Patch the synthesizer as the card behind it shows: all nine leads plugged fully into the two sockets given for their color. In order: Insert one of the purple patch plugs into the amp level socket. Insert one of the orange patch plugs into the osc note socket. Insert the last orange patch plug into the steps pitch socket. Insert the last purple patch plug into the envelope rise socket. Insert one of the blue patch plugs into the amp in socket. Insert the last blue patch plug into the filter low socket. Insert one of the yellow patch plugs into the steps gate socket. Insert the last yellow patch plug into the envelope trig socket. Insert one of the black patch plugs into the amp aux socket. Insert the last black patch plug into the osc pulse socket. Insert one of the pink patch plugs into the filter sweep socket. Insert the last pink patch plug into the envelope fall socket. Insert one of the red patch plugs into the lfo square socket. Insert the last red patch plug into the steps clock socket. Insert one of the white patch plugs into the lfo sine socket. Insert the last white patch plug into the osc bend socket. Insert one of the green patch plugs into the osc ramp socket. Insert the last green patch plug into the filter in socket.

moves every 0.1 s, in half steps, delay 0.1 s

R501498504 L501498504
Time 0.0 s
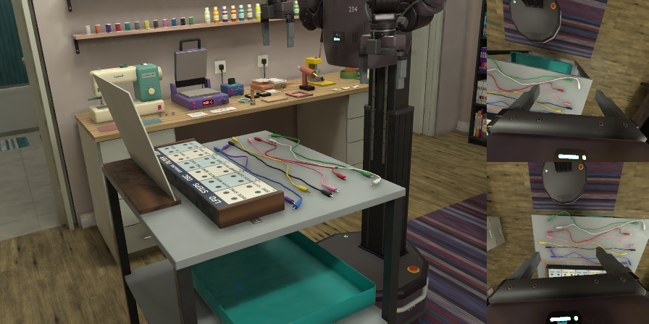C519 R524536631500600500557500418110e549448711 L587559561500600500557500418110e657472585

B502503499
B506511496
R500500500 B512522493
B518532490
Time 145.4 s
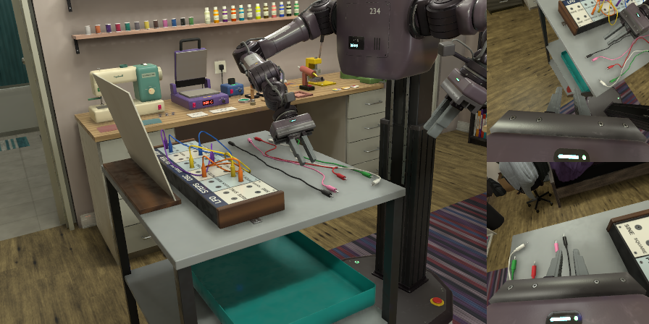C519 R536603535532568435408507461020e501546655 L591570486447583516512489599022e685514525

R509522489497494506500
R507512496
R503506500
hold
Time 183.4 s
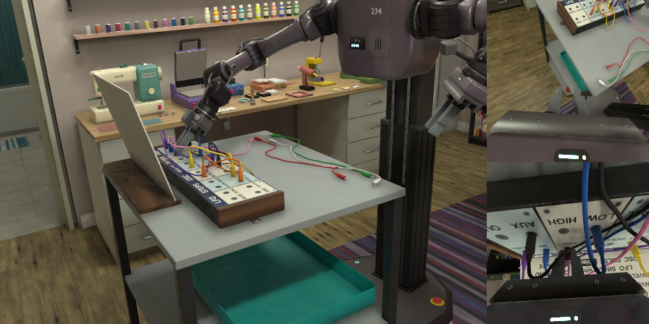C519 R441605588438572467546500411010e502549687 L592570486446583517512488599022e684516525

R504504504
hold
hold
hold
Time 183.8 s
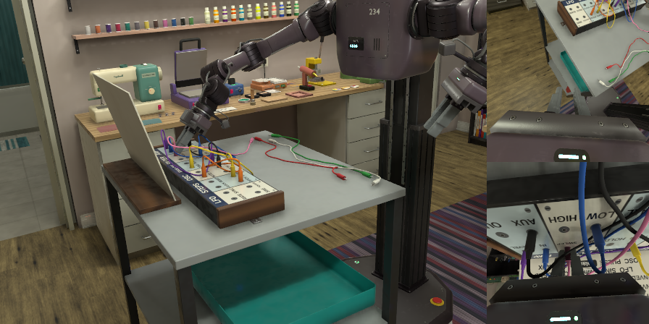C519 R440605588440574468547500412010e502549687 L592570486447583517512488599022e685516525

hold
R501498504500500500500
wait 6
R501498504
R501498504500500500512 L500498506
L495500513500502500500
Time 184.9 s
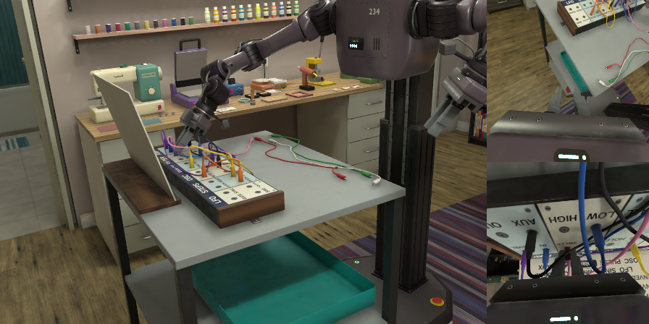C519 R440605588440574468547500412010e502549687 L592570486447583517513488599022e685516525

L487502525499506499500
L469506552499514499500
L451512583500522500500
R504498504 L437516606500528500500
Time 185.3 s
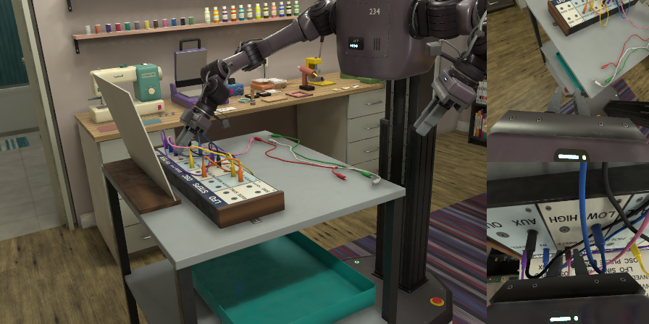C519 R440605589440573468547500412022e502549687 L585572497449583522523488597022e683516524

R508496506501500499500 L426518618500530500500
R515488511 L422518625500532500500
R522476515 L422518628501532501500
R527466518 L423518627503530503500
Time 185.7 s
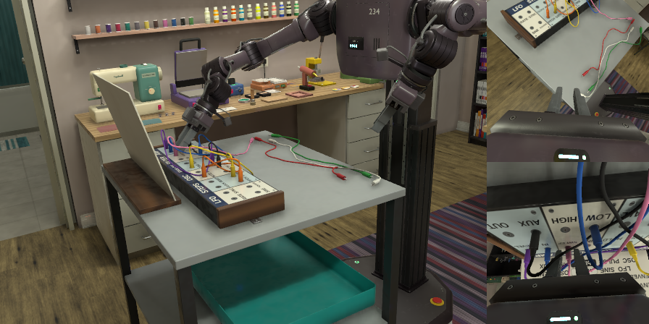C519 R443603590441574469547500412022e502549688 L570576520455583532542488590022e676519519

R532460517 L426520627501530504500e411526465
R533458519503496500500 L425520628501530504500
R533458519507488502500 L422518625503532506500
R532458520520468507500 L422520625505530506500
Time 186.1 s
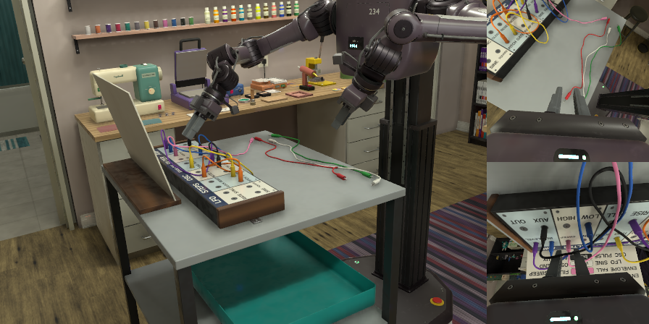C519 R450594594441574468549502413022e502547692 L552580548462582543563489577022e656526511

R533460521532448511500 L423520627505530506500
R531460526542430516500 L425518625504530507500
R530462530547420519500 L425518625505530509500
R528464534546414523500 L423520627505530509500
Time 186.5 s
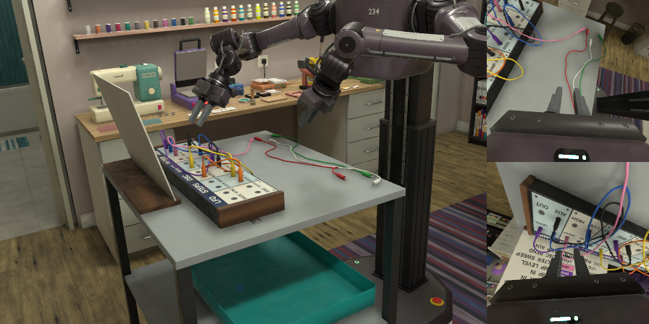C519 R457585600450578463583532454022e501539699 L532585579471578556581490557022e621536512

R525466539543412523500 L423520627505528509500
R521470543541410525500 L422518625507528510500
R519472545538408527500 L423520624508528512500
R516478547534408529500 L429526621508528512500
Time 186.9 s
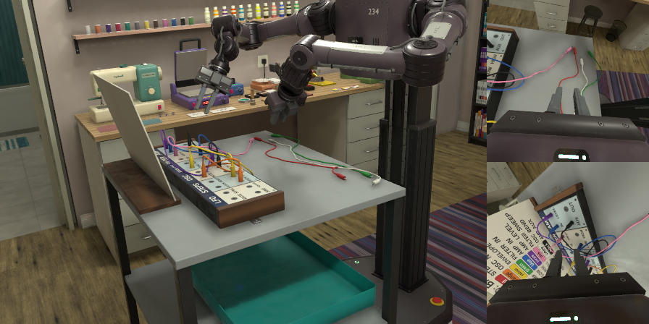C519 R461578609462582457581552527022e505531710 L514590607479573565593493537022e594540525

R513480550530408530500 L435532616508526512500
R509484551527408532500 L444542605508522512500
R505488553525406534500 L456550589507518510500
R505488553522406534500 L473550565507512507500
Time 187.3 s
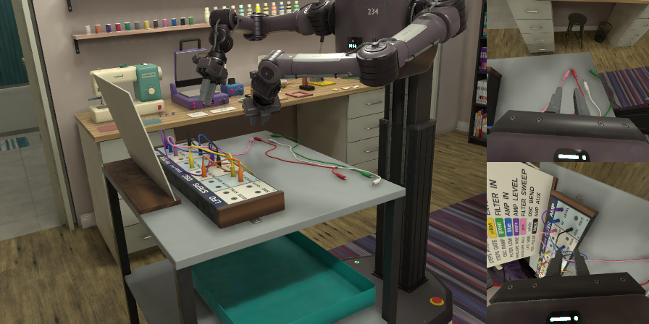C519 R462575621474584452527554580022e511524721 L502600631487568572598498520022e577542545

R503488551518406535500 L485544543504506504500
R503490551515406538500 L495532521
R503490554512406537500 L500516508
R503490554508406539500 L501506501
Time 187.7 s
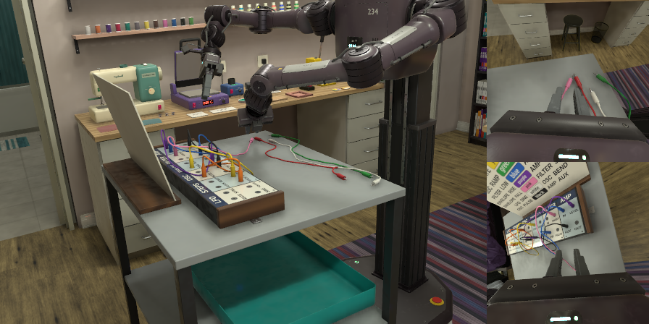C519 R462573631485584448462544582022e516520726 L499607638488567573599500517022e574544552

R502490552505406541500
R502492552502412538500
R502492552501422534500
R503492548499440525500
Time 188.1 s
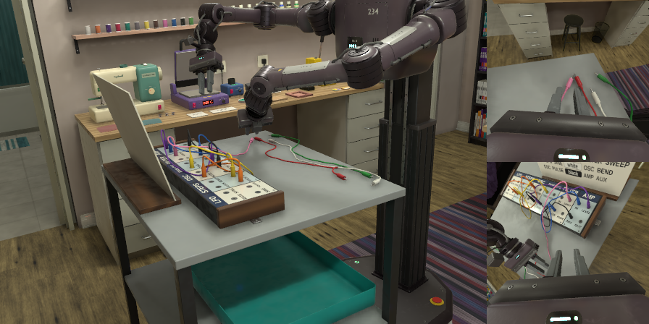C519 R462572643498583445410522537022e520517730 L499608638488567573599500517022e574545553

R505492541498460518500
R504492534498480510500
R503494524500494503500
R504496516
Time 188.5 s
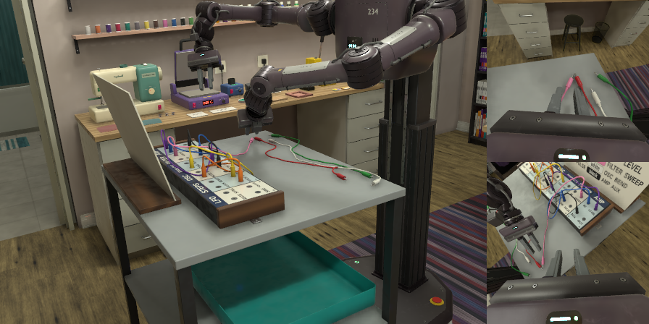C519 R462570652503583444401512512022e524514732 L499608638487567573599500517022e574545553

R504498507
hold
hold
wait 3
R507498496 L507498496
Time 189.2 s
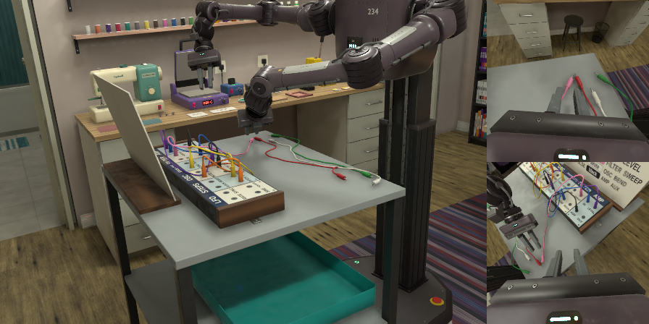C519 R462570653503583444401512512022e524514733 L499608638487567573599500517022e574545553

hold
hold
hold
hold
L504504510
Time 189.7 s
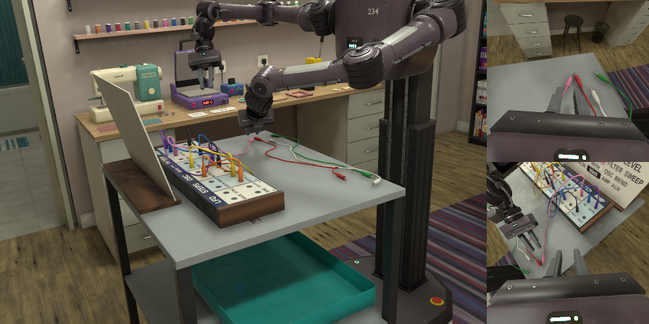C519 R462570653503583444401512512022e524514733 L499608637487567573599500517022e574545552

L500510521
L499518531
L498526537
L498530534
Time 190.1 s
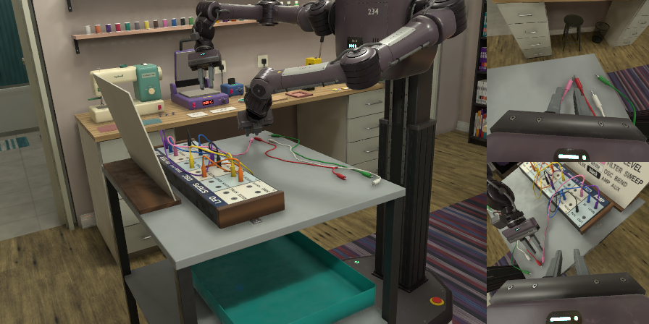C519 R462570653503583444401512512022e524514733 L499610641488567573599500517022e573546556

L500530524
L502522514
L503512506
hold
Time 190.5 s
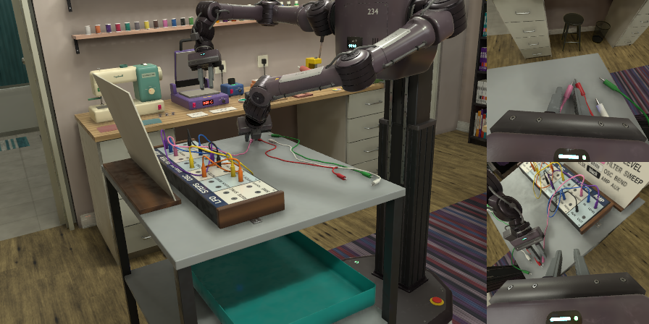C519 R462570653503583444401512512022e524514733 L498617647488567573599500517022e572548562

hold
hold
L504498499500502500478
hold
hold
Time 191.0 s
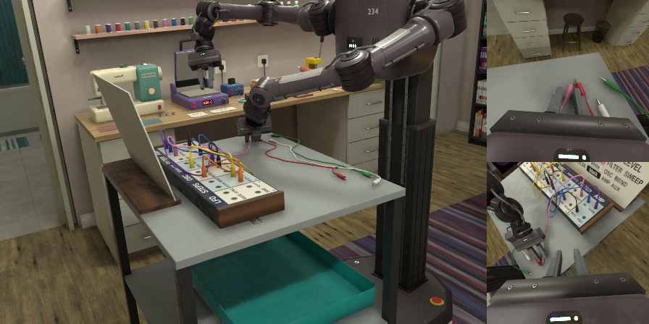C519 R462570653503583444401512512022e524514733 L498617648488567573599500516022e571548563

hold
hold
hold
hold
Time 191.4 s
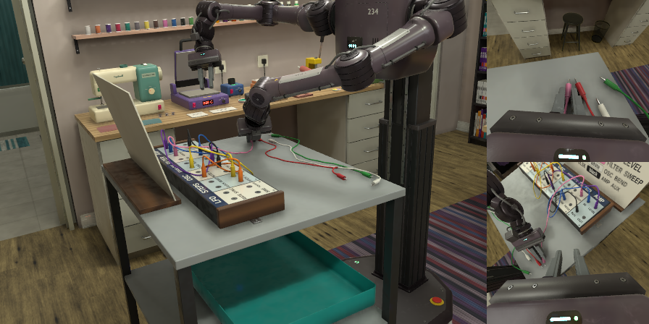C519 R462570653503583444401512512022e524514733 L498617648488567573599500516010e571548563

hold
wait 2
L503494497
L503486494500498500500
L503470486500492497500
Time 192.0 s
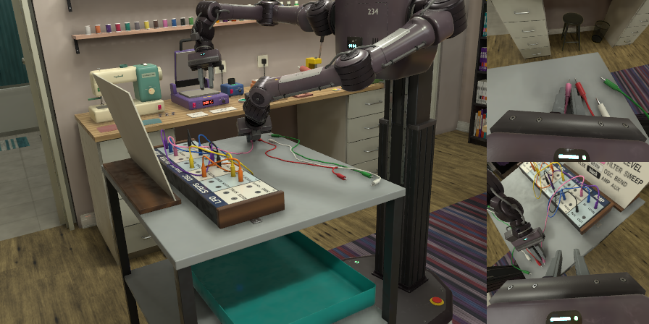C519 R462570653503583444401512512022e524514733 L498617647488567573599500516010e571548563

L507456478499484490500
L508446473500466473500
L508440471499444457500
L507438466500428449500
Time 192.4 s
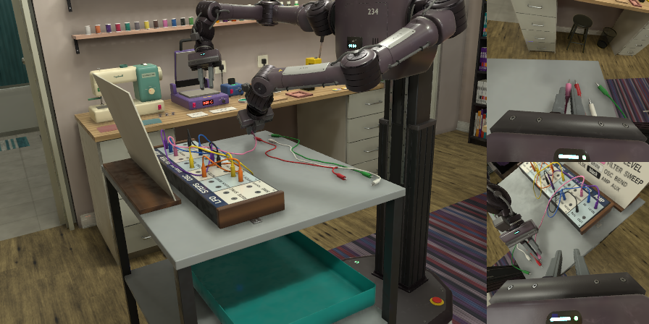C519 R462570653503583444401512512022e524514733 L499605641482570569589481542010e575547553

L503440462504418445500
L502442458507410445500
L499446455510408448500
L497450452512406451500
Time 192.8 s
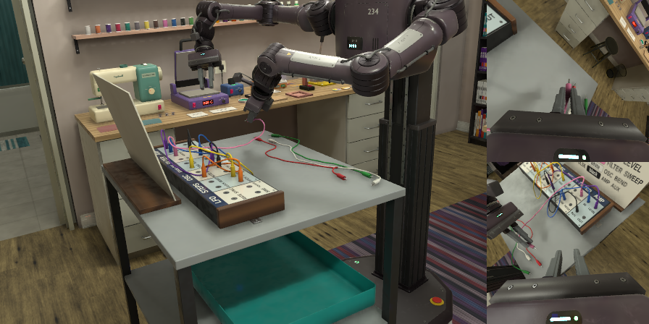C519 R462570653503583444401512512022e524514733 L499594633471576558540455580010e578549549

L493454447515406454500
L490462441519404458500
L487468439522402464500e501476480
L483476437524402467500e500464473
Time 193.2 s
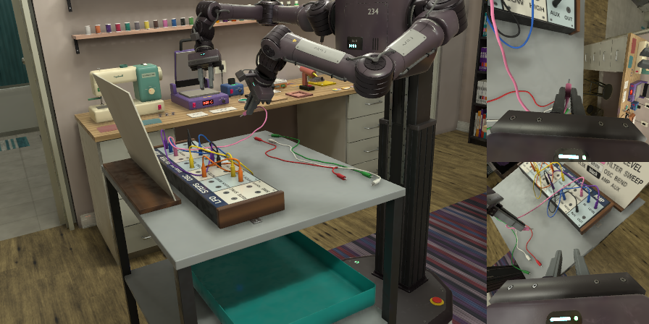C519 R462570653503583444401512512022e524514733 L496585621461581543463443573010e579549547

L480482434525402471500e500466476
L479492435529402476500e502488487
L478494434532400482500e503490489
L476496435535400485500e503496494
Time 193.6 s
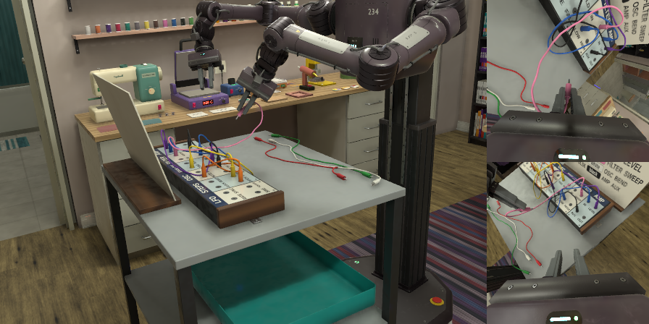C519 R462570653503583444401512512022e524514733 L491582605449583524415447503010e580543541

L472494436536402489500e501508504
L469496439538402495500e501516510
Re492510494 L466496442541402498500
L462496443544402503500
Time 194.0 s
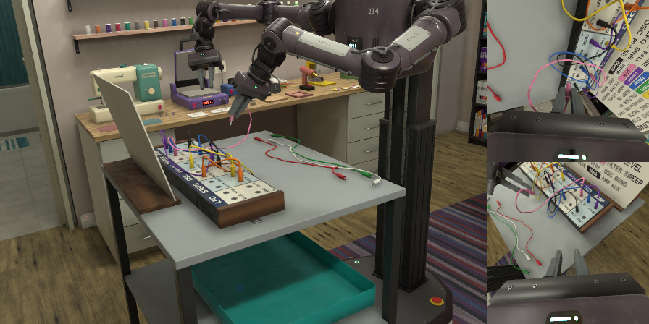C519 R462570653503583444401512512022e524514733 L483581591442581507439462430010e581546542

L457498447542406508500
L454504450543410512500
L455514457540418515500
L465532464531436513500
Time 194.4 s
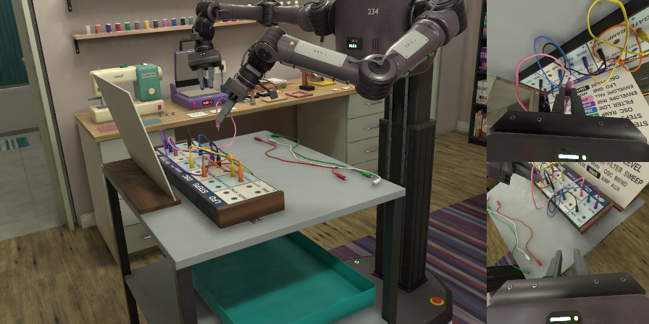C519 R462570653503583444401512512022e524514733 L472582580436577490502489401010e580552547

L474546475521458511500
L487552485511478509500
L497550494504492504500
L501540499
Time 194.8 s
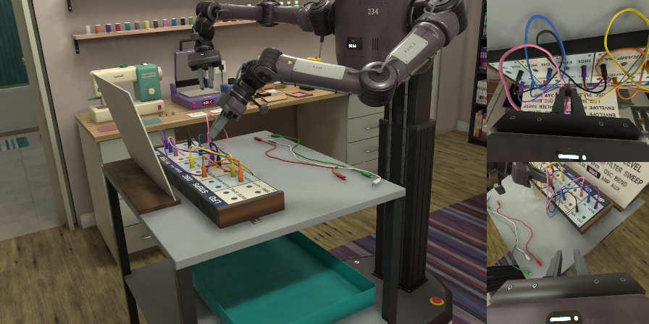C519 R462570653503583444401512512022e524514733 L468592576435575484524500403010e582555548

L503530500
L504518502
L504508502
L503502500
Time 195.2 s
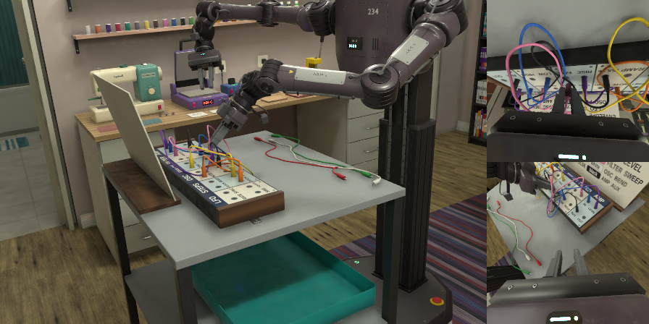C519 R462570653503583444401512512022e524514733 L468598576435574484524500403010e583557548

hold
hold
hold
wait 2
L494498505504500502500
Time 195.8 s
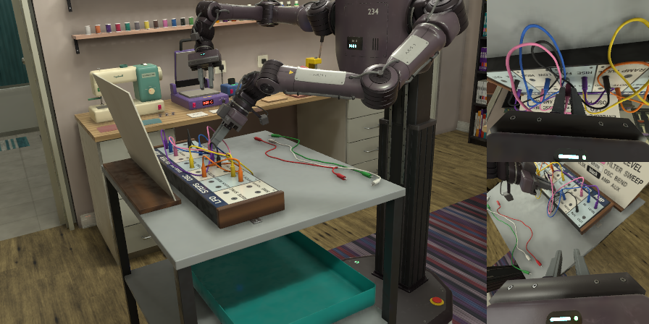C519 R462570653503583444401512512022e524514733 L468599576435574484523500403010e583557548

L487500512
L482500516
L484500515501500501500
L494498503
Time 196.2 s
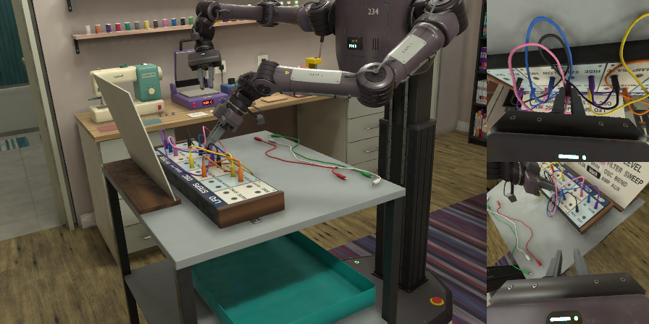C519 R462570653503583444401512512022e524514733 L464599579435574486524502403010e581556551

L505498490
L509498486
L510498491
L507500496
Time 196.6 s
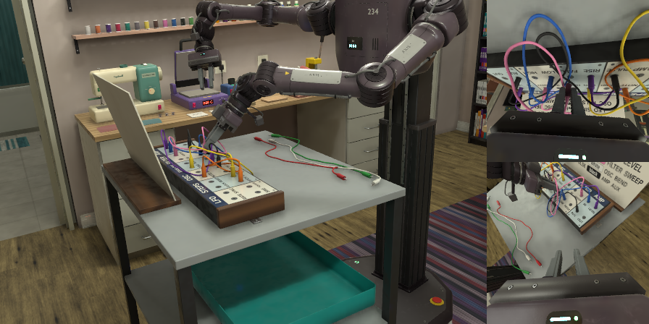C519 R462570653503583444401512512022e524514733 L465599577434574486523502403010e581556550

L504502499
L503506500
L503510500
L506514500
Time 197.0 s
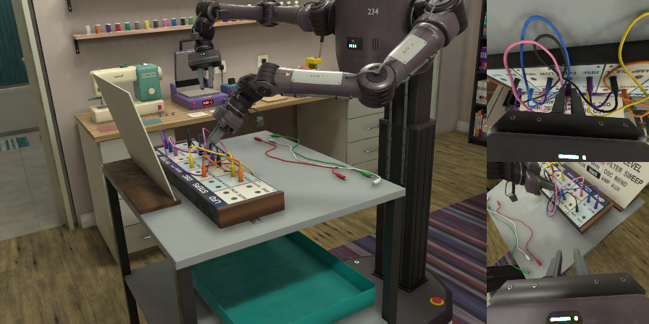C519 R462570653503583444401512512022e524514733 L465600577434574486524502403010e582556550

L506516500
L503518500
L504522499
L506524500
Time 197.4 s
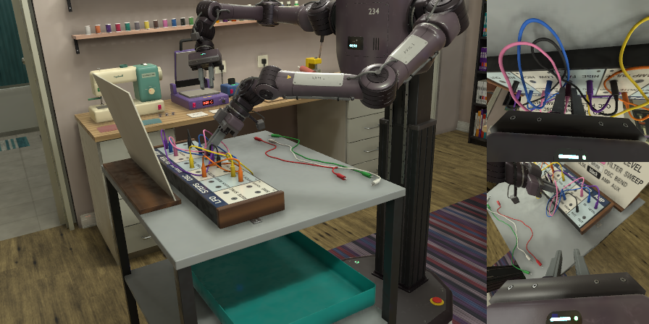C519 R463570653503583444401512512022e524514733 L465602577433573486524503403010e582557549

L506528500
R501500499 L506532500
L506538500
L506542500
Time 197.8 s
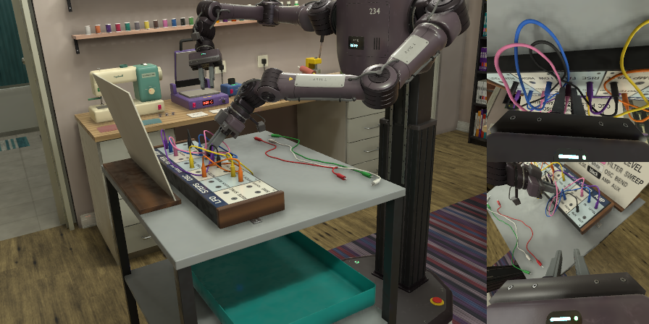C519 R463570653503583444401511512022e524514732 L465603577432572485524503403010e583557549

L506548500
L508554500
L508560500
hold
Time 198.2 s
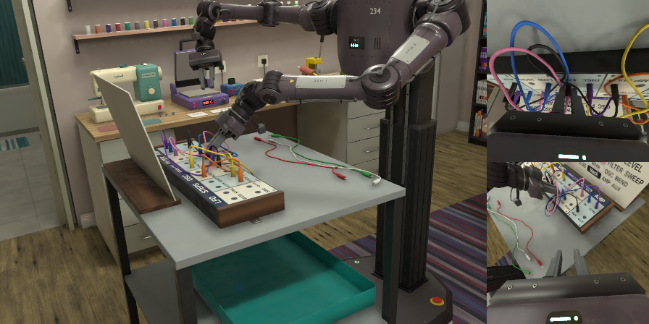C519 R463570653503583444401512512022e523515732 L465604577431570485525503403010e583558549

hold
L508546500
L507538502
L507530502
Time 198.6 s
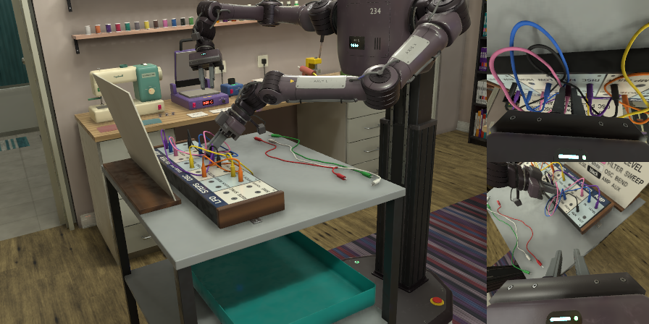C519 R463570653503583444401512512022e523515732 L465604577431571485524503403010e583558549

L506520500
L506512500e493494507
L506506500e491492505
L506504503
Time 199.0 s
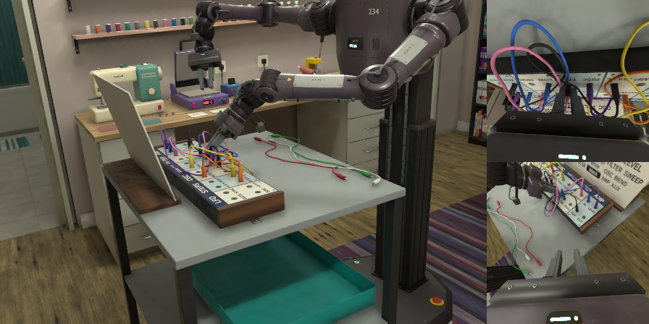C519 R462570653503583444401512512022e524515733 L465604577433573486524502403010e583557549

hold
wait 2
L503498500500500500500
hold
hold
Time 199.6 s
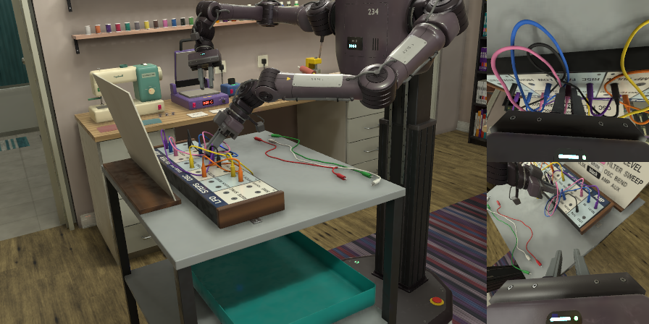C519 R462570653503583444401512512022e524514733 L465604577434573486524502403010e582557549

hold
L503498500500500500510
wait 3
L504498499
hold
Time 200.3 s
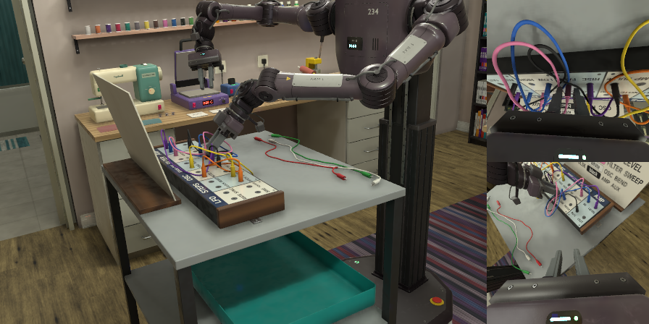C519 R462570653503583444401512512022e524514733 L465604577434574486524502403020e582557549

hold
L507498502
L513496502
L521484502500500497500
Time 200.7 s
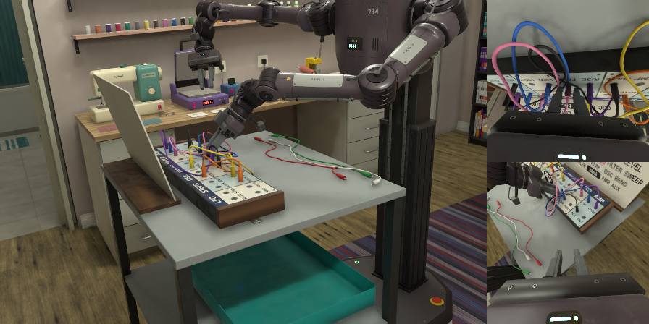C519 R462570653503583444401512512022e524514733 L465603577434574486524502403020e582557549

L531470504
L538458506
L542454508500502500500
L545452511494512500500
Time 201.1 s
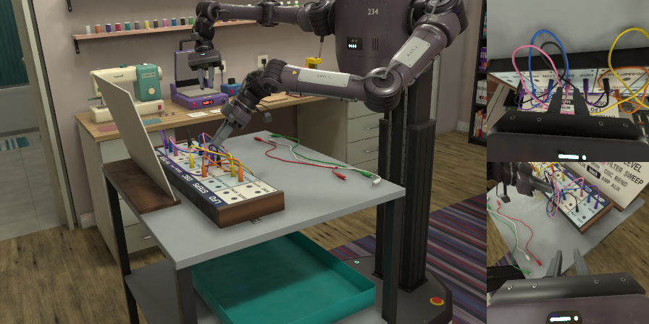C519 R462570653503583444401512512022e524514733 L472597578435574486523502403020e585559547

L546452509486524497500
L546454515473544492500e498484483
L549456521462566491500
L550462528455580492500
